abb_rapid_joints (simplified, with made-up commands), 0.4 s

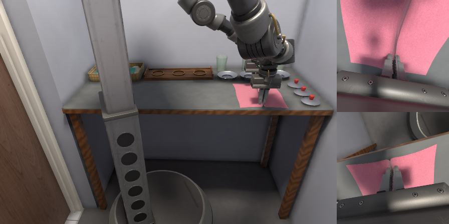R joints 31 -2 -38 47 -48 -67 15, 493 -61 13, 0 0 -100, -90 43 0, 5. L joints 35 -11 -13 31 4 -68 78, 573 100 13, 1 1 -100, -90 43 0, 5. Torso joints 945. Base. Camera -156 -756 511, 25 81 -52, 94 -32 -5
T_ROB_R: MoveAbsJ [31.4,-2.1,-37.5,47.3,-48.2,-67.1,15.0], v10, fine, tool0;
T_ROB_R: g_MoveTo 4.8;
T_ROB_L: MoveAbsJ [35.4,-11.3,-13.5,30.9,4.2,-67.6,78.3], v10, fine, tool0;
T_ROB_L: g_MoveTo 5.2;
Set_torso [945.0];
Set_base [0.0,0.0,0.0];

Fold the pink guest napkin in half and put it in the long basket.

T_ROB_R: MoveAbsJ [30.5,-1.7,-36.9,49.6,-48.9,-68.1,16.4], v30, fine, tool0;
T_ROB_R: g_MoveTo 6.9;
T_ROB_L: MoveAbsJ [34.2,-10.9,-13.2,33.9,3.6,-69.1,77.5], v30, fine, tool0;
T_ROB_L: g_MoveTo 6.9;
Set_base [0.1,0.0,0.0];
